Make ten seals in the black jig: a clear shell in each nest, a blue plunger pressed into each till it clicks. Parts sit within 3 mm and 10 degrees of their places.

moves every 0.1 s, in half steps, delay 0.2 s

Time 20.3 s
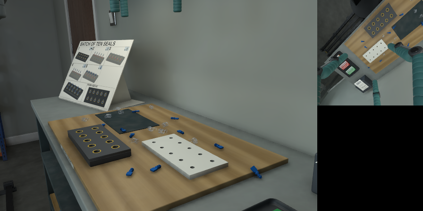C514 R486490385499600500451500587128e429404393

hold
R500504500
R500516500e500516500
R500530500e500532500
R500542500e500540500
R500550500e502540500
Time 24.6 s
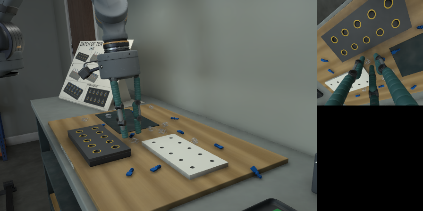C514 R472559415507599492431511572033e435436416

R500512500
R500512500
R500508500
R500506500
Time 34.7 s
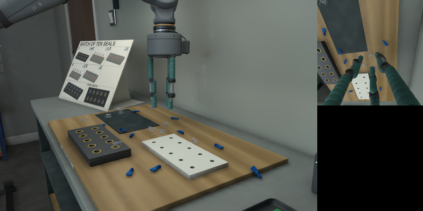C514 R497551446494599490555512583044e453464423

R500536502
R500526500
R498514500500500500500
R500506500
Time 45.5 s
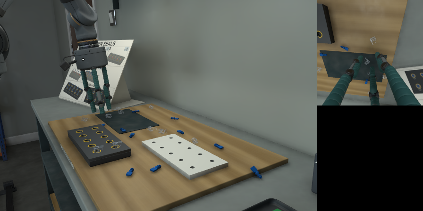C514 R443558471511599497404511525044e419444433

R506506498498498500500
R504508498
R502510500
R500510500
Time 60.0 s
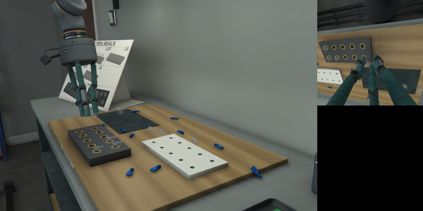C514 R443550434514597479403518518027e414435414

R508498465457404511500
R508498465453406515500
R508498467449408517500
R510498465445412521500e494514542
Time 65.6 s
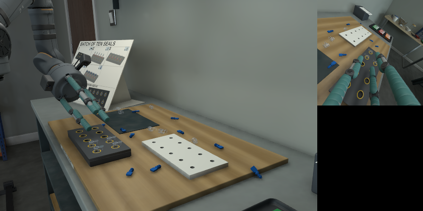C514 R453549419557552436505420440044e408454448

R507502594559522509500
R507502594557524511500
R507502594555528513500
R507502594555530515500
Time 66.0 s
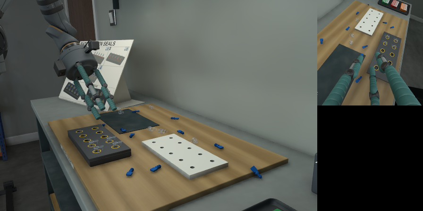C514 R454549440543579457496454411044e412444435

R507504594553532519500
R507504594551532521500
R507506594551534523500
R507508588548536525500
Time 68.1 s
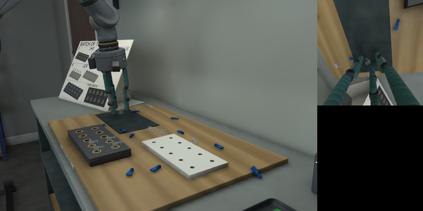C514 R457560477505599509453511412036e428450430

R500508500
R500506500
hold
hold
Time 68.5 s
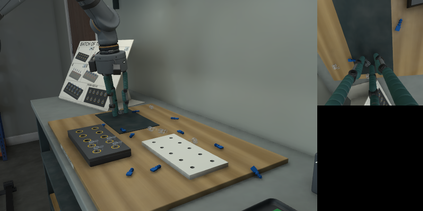C514 R457562477505599509453511412033e428451431

R500502500500500500492
hold
hold
hold
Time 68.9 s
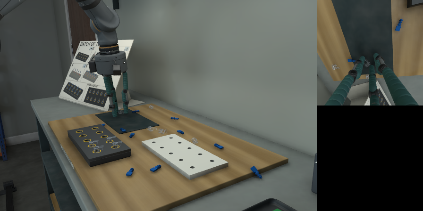C514 R457562476505599509453510412029e428451431

hold
hold
R500486500
R500472500
R500466500500498500500
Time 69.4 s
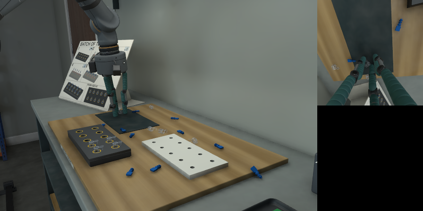C514 R457561477505599509453510412027e428451431

R500464496496496498500
R499466480488484493500
R500470462477470485500
R496482440465462478500
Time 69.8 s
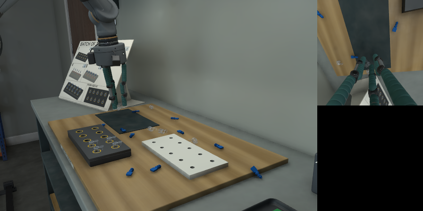C514 R457554475507600506458508409027e426446429

R496490424454460475500
R497494418448462475500
R499496416445464477500
R499496416443466479500
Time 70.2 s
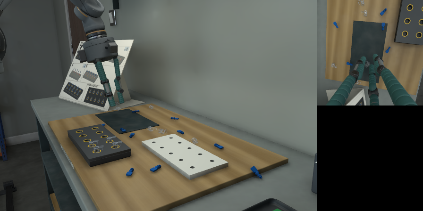C514 R456550459526595481486484402027e419443431

R499496414441468481500
R499498414439470486500
R499498414437472488500e481542557
R499496412435476490500
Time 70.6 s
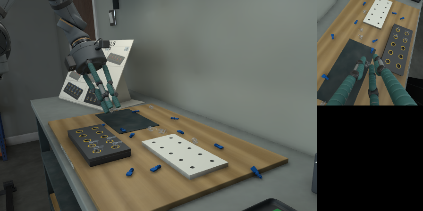C514 R457549441546575453505445416027e414446441

R499496412433478492500
R499498420434480498500
R500500428438482504500
R499508450454488505500
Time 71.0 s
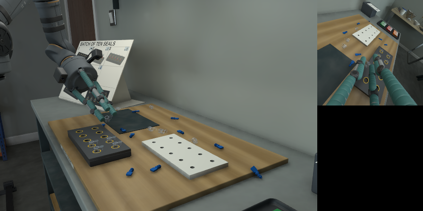C514 R457549422560544433513413453027e411459455

R498516470472494506500
R499520488486498505500
R500518498
R500510500
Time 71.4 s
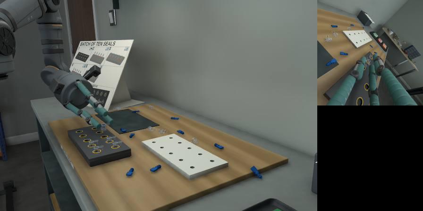C514 R457551415563529428518404477027e410471463

hold
hold
hold
R500502500
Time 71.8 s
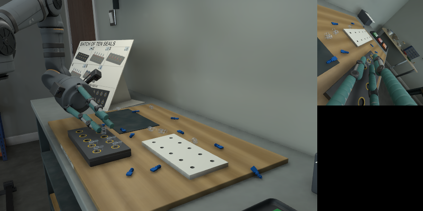C514 R457552415563529428518404477027e411472463

R500506498
R500508498
R500506498
R500504498
R502504498498500498500
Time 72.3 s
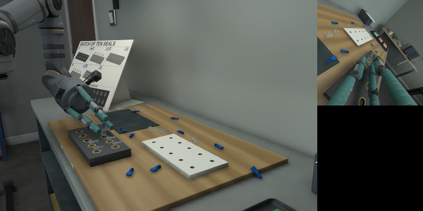C514 R457554414563529428518404477027e411473464

R500506500494500496500
R498506502488500493500
R496506504485500491500
hold
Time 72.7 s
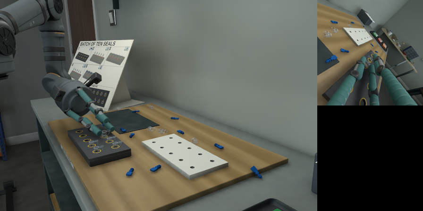C514 R457555414563526427516403480027e410478467

hold
hold
R500500500500500500505
hold
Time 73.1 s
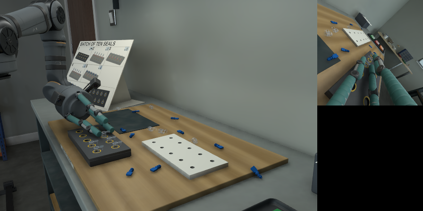C514 R457555415564519426513402485027e410482469

hold
hold
R500496500e500494492
R500482500e497482486
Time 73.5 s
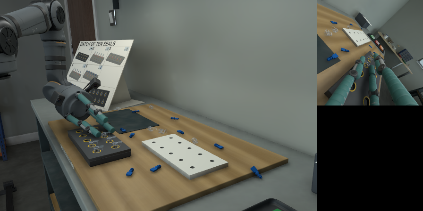C514 R457555415564519426512402485032e410482469

R500470500
R502470500502500502500
R504476502504500504512
R512486503513500511500
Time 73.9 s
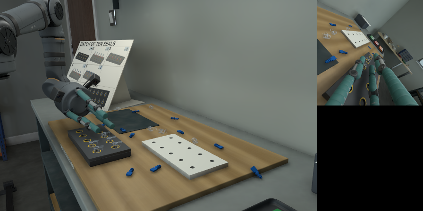C514 R457551415564520426513402485032e410476466

R520494505525500519500
R526498506537504522500
R531500508549512513500
R533500508564530490500
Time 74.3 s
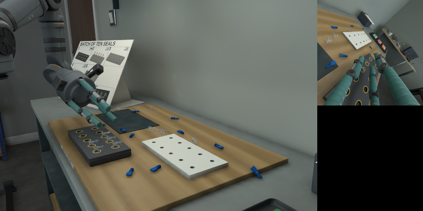C514 R460548416561537430523407471044e414460454

R531500508574548470500
R526498506576560462500
R522500507572566460500e509478421
R522500507568572462500e508484429
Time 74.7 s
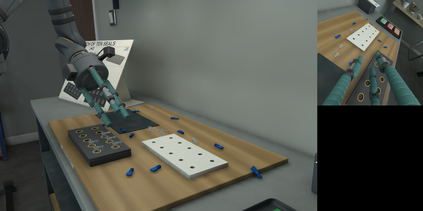C514 R466548417549564441500433426044e420447433

R522500505564576466500e510488435
R524500505562580470500
R524502505558582473500
R524502505557586477500
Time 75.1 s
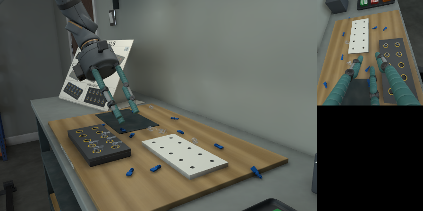C514 R471548419539579453442482421044e422445419

R522500507555588481500
R522500505551590483500
R522502505545592487500
R522502505544594493500
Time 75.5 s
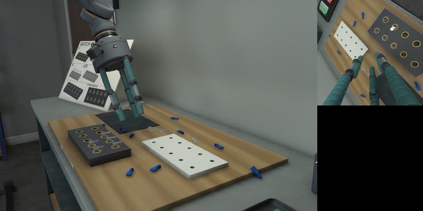C514 R476549420527591467405519476044e426444410

R524502505542596496500e526512464
R522502503536596500500e526516466
R520504505532598502500e528520472
R522504507528600504500
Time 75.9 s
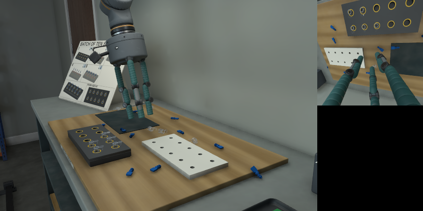C514 R481549421513598483417520552044e432447403

R522504505525600509500
R522502505519600509500
R522502507513600509500
R520502507509600510500
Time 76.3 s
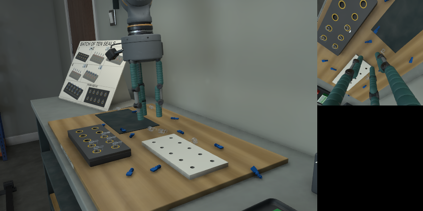C514 R486550422500600497478503598044e440451399

R520502507507600510500
R520500505502600508500e522518497
R520500505498602508500e520518501
R518500505494602508500e514516503
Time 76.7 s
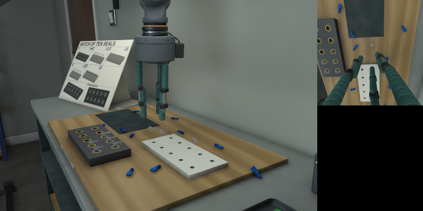C514 R491550424494600505553499585044e446454398

R516502507494600506500e510508505
R514502505494600504500e508504506
R510500505492602506500e504504506
R510498503492602506500
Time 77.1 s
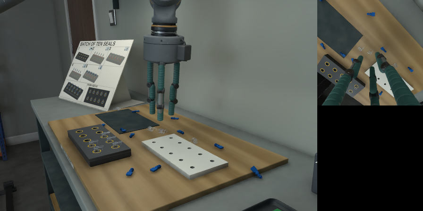C514 R495550425493599507597506524044e449457399

R508502504494596506500
R506508502494582506500
R504516502496562504500
R504526502498536502500
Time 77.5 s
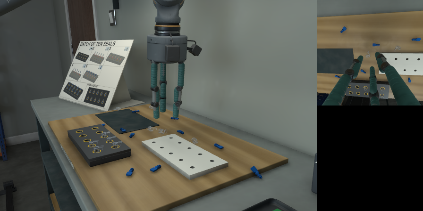C514 R497551426493600507587510452044e450458400

R502532500498516500500
R500528500
R500522500
hold
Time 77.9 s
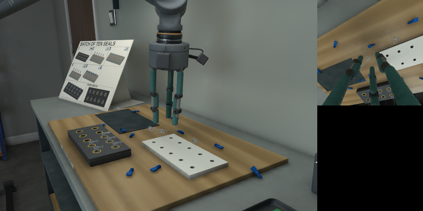C514 R497556426493600506573510432044e452461401

hold
hold
hold
R500500500500500500487
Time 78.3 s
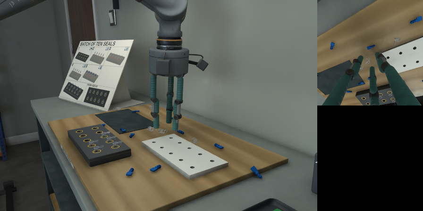C514 R497558426493600506573509432044e452461401

hold
hold
hold
hold
hold
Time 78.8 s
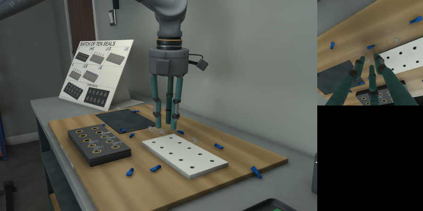C514 R497558426493600506573509432031e452461401

R500502500
R500506500502500502500
R500510500502500504500
R500512500
R500512500
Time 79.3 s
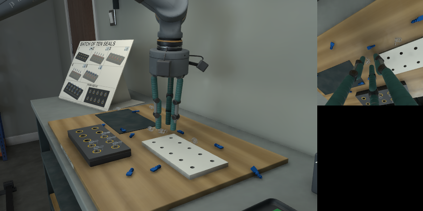C514 R497560426491599507573511432031e453462401

R500510500
R500510500
R502510500
hold
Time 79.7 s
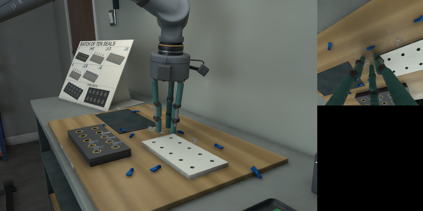C514 R497562426491599507573511432031e454463401

R500502500
R500500500500500500494
hold
hold
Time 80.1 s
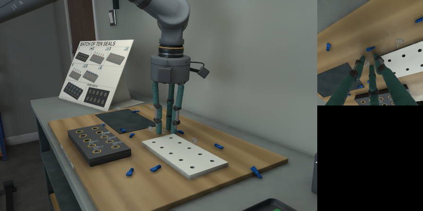C514 R497563426491599507573511432030e454464401

hold
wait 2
R500488500
R500474500
R500464500
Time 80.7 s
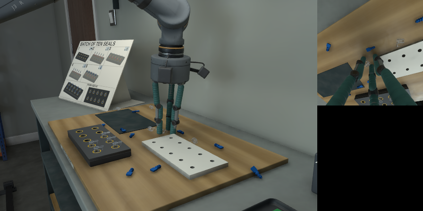C514 R497563426491599507573511432027e454463401

R498464500500494500500e490486497
R496468500500476496500e486488497
R492474498498454494500
R486482495495428490500
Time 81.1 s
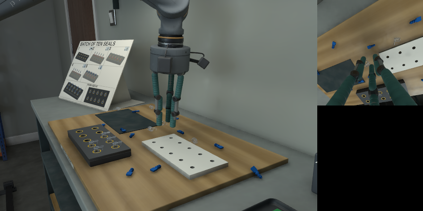C514 R497555426492599507576511435027e451460401

R484494495495408488500
R480498493491400490500
R478498493487398491500
R474496494481396491500
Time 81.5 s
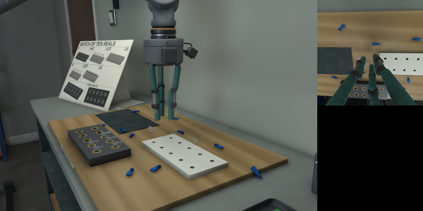C514 R494552425497600501599503488027e446455402

R469496490477396491500
R465496490474398496500e457482513
R465496488470400498500
R465498488464400502500
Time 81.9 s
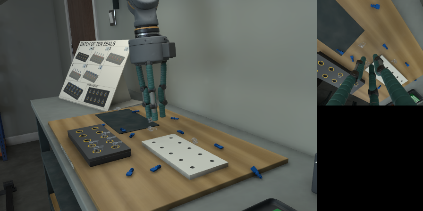C514 R488551423508599488578501562027e436450404

R465498490462402506500
R465498492459404510500
R465498490455406513500
R465498490451408517500
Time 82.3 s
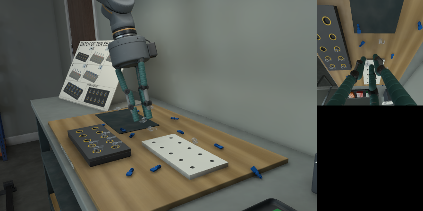C514 R480551421522594474513524596027e428446409

R463498490447410521500
R465498490445412523500
R465498488443416525500
R465498488440420530500
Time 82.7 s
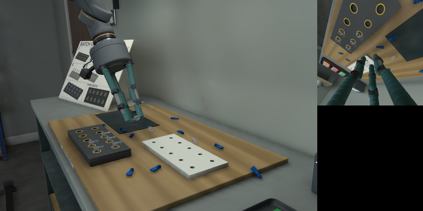C514 R473550418534585460446553565027e422444417

R465498490436424534500
R465500490432426538500e484516561
R465500488432430538500e480524561
R463500486428432542500
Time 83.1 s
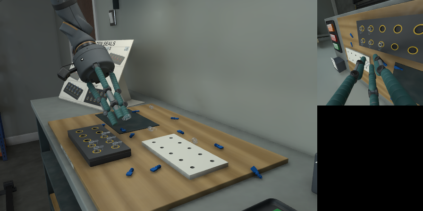C514 R465549416545572448413550494027e418446429

R465500488426436544500
R465500490425442548500
R465500490425446548500
R467500488423450553500
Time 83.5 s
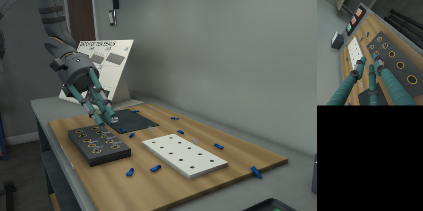C514 R458549413554556438424501435027e413452445

R471500490423454557500
R475500491425458558500
R480500493425460560500
R482500493431466560500
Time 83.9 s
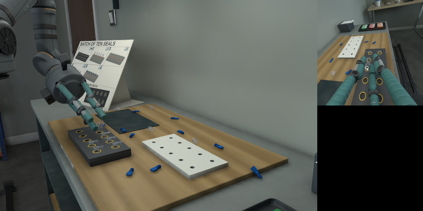C514 R451549411560540431465436432027e406461463

R484502495439472556500
R490508497456482539500
R496514498475490521500
R498516498491496511500
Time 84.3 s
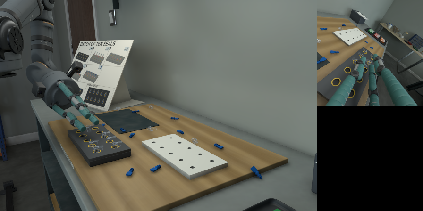C514 R448549409563531429512405470027e402470475

R500516498
R500510500
hold
Re497492454
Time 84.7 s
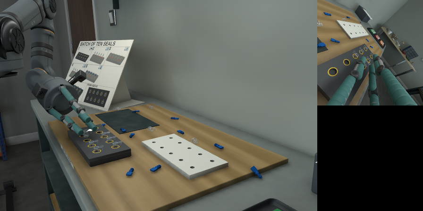C514 R447552409563529428520404478027e402474477

hold
hold
R500504500
R500506500
